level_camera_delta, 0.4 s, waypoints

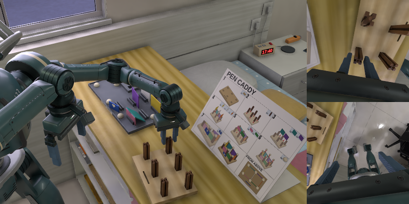R -217 648 663, 0 100 0, -37 0 -93, 110. L 64 898 953, 0 100 0, -94 0 -34, 34. Base. Camera 980, 0 60 80, 100 -1 0

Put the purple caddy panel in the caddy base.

R500500500 L477456552500499500488 B500500500
